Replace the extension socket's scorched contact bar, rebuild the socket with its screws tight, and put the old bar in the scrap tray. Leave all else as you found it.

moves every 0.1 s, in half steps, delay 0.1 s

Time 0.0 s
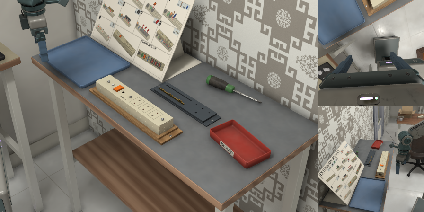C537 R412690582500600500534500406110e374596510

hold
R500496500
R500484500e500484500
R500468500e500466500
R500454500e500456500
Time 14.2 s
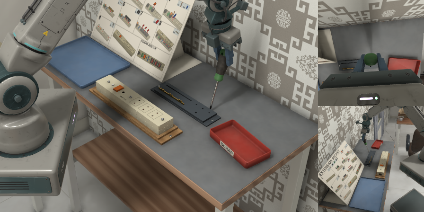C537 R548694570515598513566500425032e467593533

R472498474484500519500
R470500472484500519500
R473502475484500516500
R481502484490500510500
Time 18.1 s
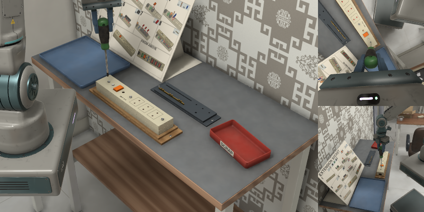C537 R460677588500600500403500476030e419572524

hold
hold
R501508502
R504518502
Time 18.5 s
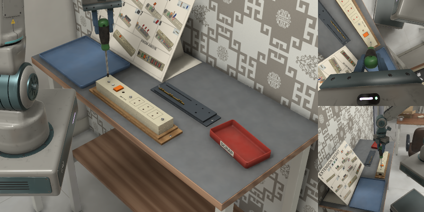C537 R460677588500600500403501476030e419572524

R504520502
R501518502
R500516500
R499516498
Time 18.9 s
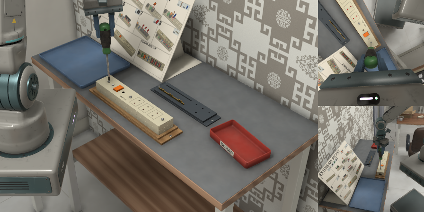C537 R461681588500600500403500476030e419572527

R502512499
R500512500500500500500
hold
hold
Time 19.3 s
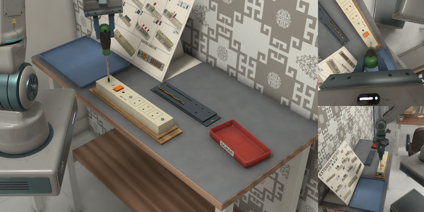C537 R461681588500600500403500476030e420573528

R500510500500452500500
R500508500500404500500
R502508499500380500500
R502508499500378500500e506500501
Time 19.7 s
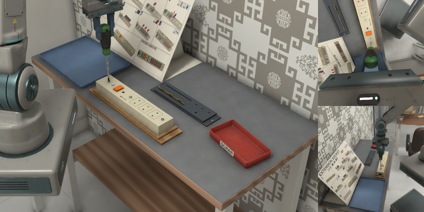C537 R460682588500600500422500438031e420573527

R500506497502378499500e503500500
R502506499502378499500
R502506499500378500500
R503506500500378500500
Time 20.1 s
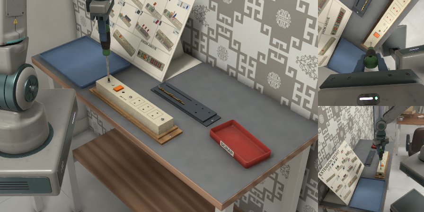C537 R460682588500600500497500400030e421572526

R502506499502378499500
R500506500502378499500
R501506502502378499500
R501506502502378499500
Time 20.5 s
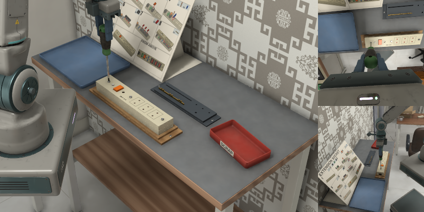C537 R460682588500600500575500434030e423572525

R501506502502378499500
R501506502502378499500
R501506502502378499500
R503506500502378499500
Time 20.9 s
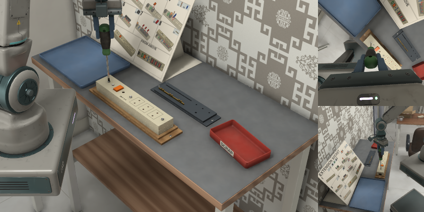C537 R461682588500600499597500525030e426572524

R501506502502378499500
R501506502502378499500
R501506502502378499500
R500506500503378500500
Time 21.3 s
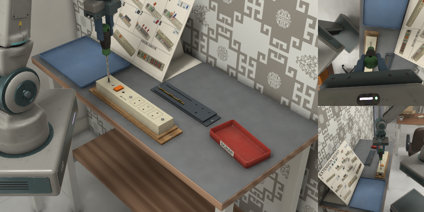C537 R461682588500600499553500585030e427572524

R500506500502378499500e503500498
R500506500500386500500
R500506500500426500500
R502506499500470500500
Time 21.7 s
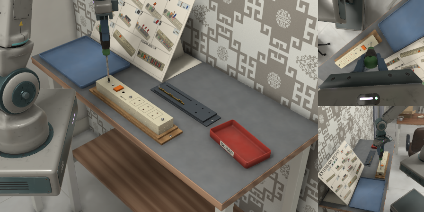C537 R460682588500600500471500596030e429572523

hold
hold
R500494500
R500486500500508500500
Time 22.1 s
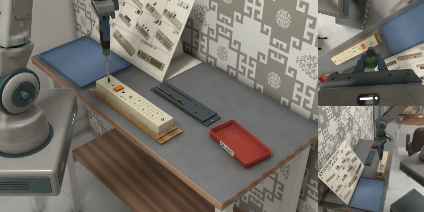C537 R461682588500600500469500595030e429572523

R500486500500548500500
R500492500500592500500
R500498500500616500500
R500500500500620500500
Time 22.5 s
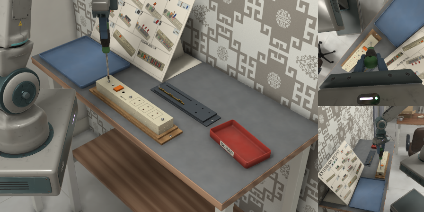C537 R461680588500600500523500597030e427572522

R500500500500620500500
R500498500500620500500
R500498500500620500500
R499500498500620500500
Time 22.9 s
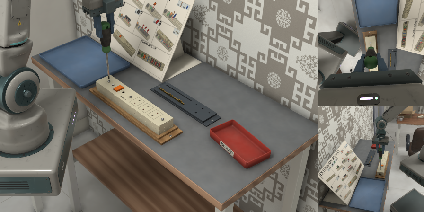C537 R461680588500600500583500555030e426572522

R500500500498622501500e489500508
R500500500498622501500
R498500501500620500500
R500500500499620498500
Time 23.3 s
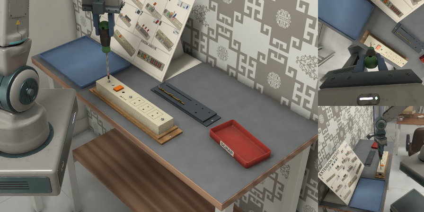C537 R461680588500600500596500471030e424572524

R502498499500620500500
R500500500500622500500
R500500500500622500500
R500500500500620500500
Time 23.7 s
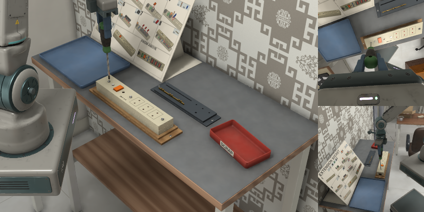C537 R461680588500600500540500408030e423572524

R500498500500620500500
R500500500500622500500
R500500500500622500500e487502506
R500500500500620500500
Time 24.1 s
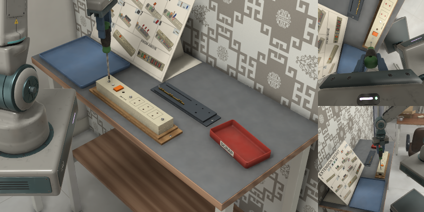C537 R461680588500600500446500416030e421572526

R499502498500620500500
R500506497500612500500
R500512497500572500500
R500514500500520500500
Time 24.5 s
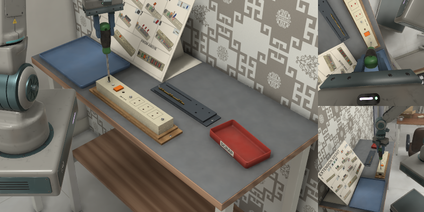C537 R461681588500600500404500471030e420572526

R500510500500458500500
R500506500500408500500
R500506500500382500500
R500506500500378500500
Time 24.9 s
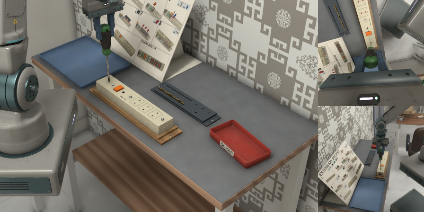C537 R461682588500600500429500430030e421573527

R500506500500378500500
R500506500502376499500
R500506500502376499500
R503506500502376499500
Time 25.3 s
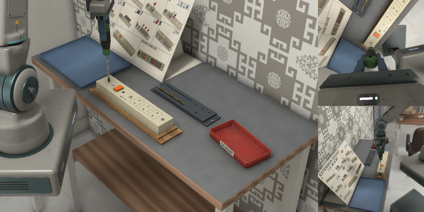C537 R460682588500600500497500400030e423573526

R503506500500376500500
R501506502502376499500
R500506500502378499500
R500506500502378499500
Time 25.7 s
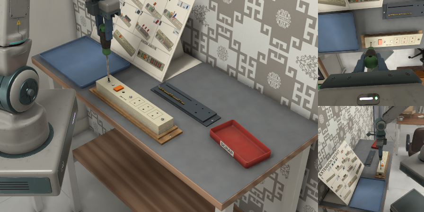C537 R460682588500600499581500442030e425573525

R503506500502376499500e503500500
R503506500503376500500
R501506502502376499500
R501506502502376499500
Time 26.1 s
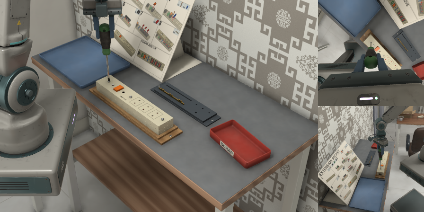C537 R461682588500600499597500525030e426572524

R501506502502376499500
R500506500503378500500
R500506500503378500500
R500506500502376499500
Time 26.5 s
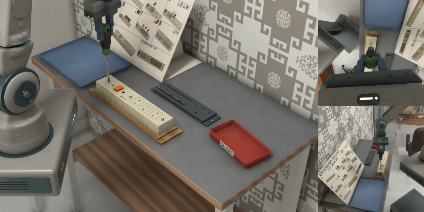C537 R461682588500600500553500585030e428572523

R501506502500376500500
R501506502500384500500
R502506499500424500500
hold
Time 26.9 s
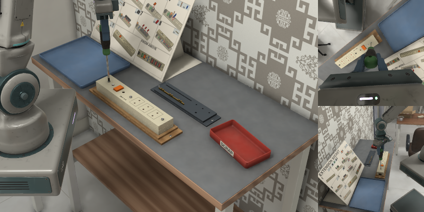C537 R461681588500600500471500596030e430573522

hold
R500506500500498500500
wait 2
R500496500
R500486500500506500500
R500486500500548500500
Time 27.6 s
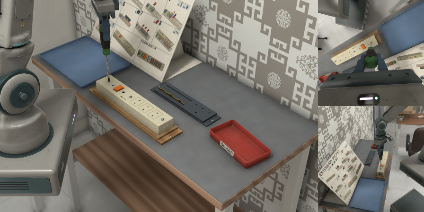C537 R461681588500600500469500595030e429572521

R500492500500592500500
R498498501500614500500
R500500500500620500500
R499500498500622500500
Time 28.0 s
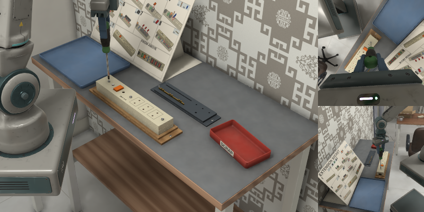C537 R461680588500600500522500597030e428572522

R500498500499620498500
R500498500499620498500e486500508
R500500500500620500500
R498500501500620500500
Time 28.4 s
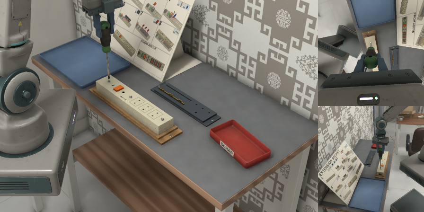C537 R461680588500600500589500546030e426572523

R500500500500622500500
R500500500500622500500
R500500500500620500500
R500498500500620500500
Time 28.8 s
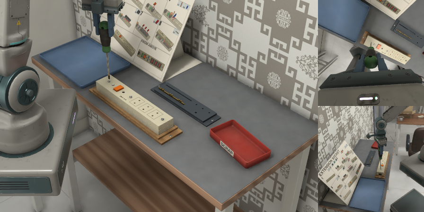C537 R460680588500600500587500452030e425572524

R500498500500622500500
R500500500500622500500
R500500500500620500500
R500500500500620500500
